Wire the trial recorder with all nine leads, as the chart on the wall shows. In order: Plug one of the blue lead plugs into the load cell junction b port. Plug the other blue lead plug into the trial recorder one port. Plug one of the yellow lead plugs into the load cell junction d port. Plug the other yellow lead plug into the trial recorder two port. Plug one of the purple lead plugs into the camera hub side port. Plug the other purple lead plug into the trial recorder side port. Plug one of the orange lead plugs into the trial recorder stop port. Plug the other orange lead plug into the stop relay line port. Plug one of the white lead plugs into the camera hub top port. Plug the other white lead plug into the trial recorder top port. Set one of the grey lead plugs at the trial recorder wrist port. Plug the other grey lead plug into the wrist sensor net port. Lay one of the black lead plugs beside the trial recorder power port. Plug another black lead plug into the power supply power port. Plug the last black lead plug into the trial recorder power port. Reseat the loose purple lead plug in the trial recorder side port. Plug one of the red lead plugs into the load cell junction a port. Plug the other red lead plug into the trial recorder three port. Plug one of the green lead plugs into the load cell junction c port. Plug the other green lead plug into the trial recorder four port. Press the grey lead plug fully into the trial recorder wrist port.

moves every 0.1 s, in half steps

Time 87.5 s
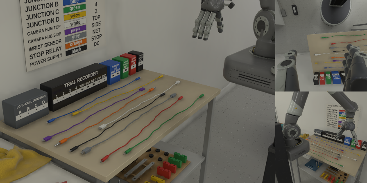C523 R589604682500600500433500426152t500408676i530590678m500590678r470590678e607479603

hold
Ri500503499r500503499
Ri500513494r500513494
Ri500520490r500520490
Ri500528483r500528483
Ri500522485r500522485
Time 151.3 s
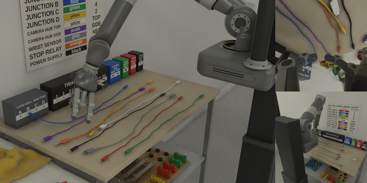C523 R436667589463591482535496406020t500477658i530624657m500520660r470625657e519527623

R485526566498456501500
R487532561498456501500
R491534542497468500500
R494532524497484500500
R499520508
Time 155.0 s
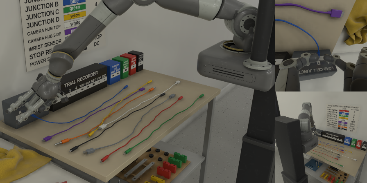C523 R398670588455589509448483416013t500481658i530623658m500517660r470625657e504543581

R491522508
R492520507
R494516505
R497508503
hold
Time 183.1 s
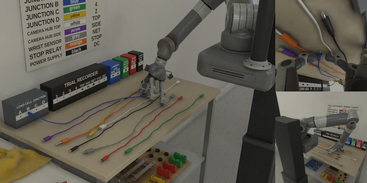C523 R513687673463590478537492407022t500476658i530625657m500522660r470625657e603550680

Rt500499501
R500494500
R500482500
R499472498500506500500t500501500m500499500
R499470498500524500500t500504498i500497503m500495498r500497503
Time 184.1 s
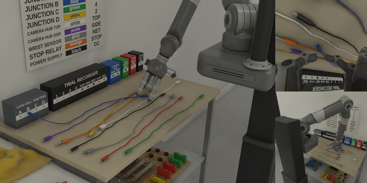C523 R512679672457590497491492401020t500477658i530623659m500520660r470621660e582527671

R494490500502554499500i500502498r500505496
R496494498502554499500
R494494500502554499500i500503497r500505496e414478450
R493496498502554499500r500504496
R496498495502554499500r500502498
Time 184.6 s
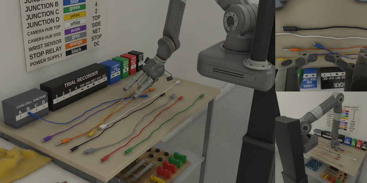C523 R510677673462590521438492422020t500477658i530622659m500520660r470624657e557518657

R496498495502554499500
R493498495500554497500
R493498495500554497500
R493498495500554497500
R493500495500554497500e433500431
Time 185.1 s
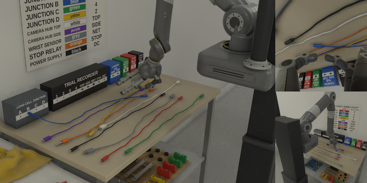C523 R509676673478590537408493463020t500477658i530622659m500520660r470625657e539516642

R493500495500554497500e433504426
R495502494500552497500e434508417
R495502494500548497500e433512410
R495502494500544497500e433518402
R495502494500534497500e445520412
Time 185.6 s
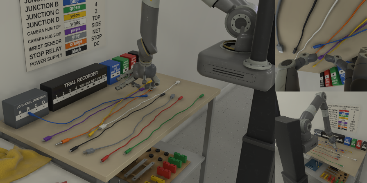C523 R509676672497590543401493508020t500477658i530622659m500520660r470625657e523517621

R495502494499520498500e458520430
R500502497499514498500e465520441
R503504497500514497500e469522445
R496502498500514500500
R493502498500514500500e495506491
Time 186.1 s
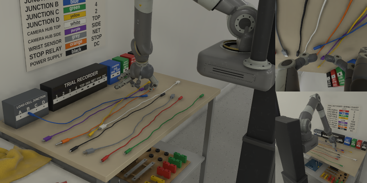C523 R508676672504590543403494522020t500477658i530622659m500520660r470625657e514522605

R496500501500514500500e514492535
R500500500500524500500
R498500501500536500500
R496500498499544498500
R495500497499550498500
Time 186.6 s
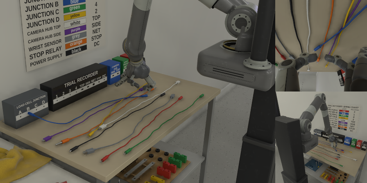C523 R507676672517590539414494551020t500477658i530622659m500520660r470625657e520520619

R496500498499554498500
R496502498500554500500
R495502497498554501500
R495502497497552500500e516524549
R496502498499546498500e522524555
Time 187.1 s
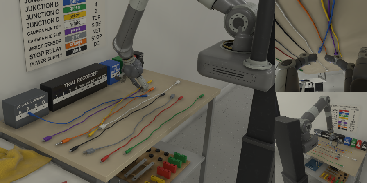C523 R506676670534590526450495586020t500477658i530622659m500520660r470625657e523525631

R498504501500532500500
R497506500500518500500e508514522
hold
hold
hold
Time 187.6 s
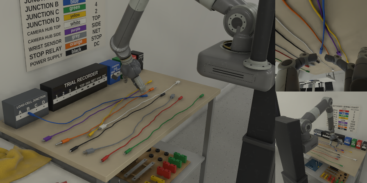C523 R506677670537590521460495592020t500477658i530622659m500520660r470625657e525529636

hold
hold
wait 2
R511504506500502500500e509504516
R523512512e518506530
R537522518498502501500
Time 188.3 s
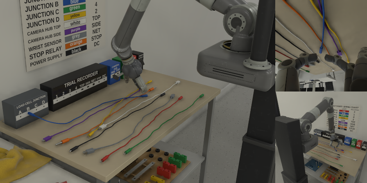C523 R508678672537590521461495592020t500477658i530622659m500520660r470625657e527529640

R542530522498504501500
R536534517
R520534511
R510528505
R501520502
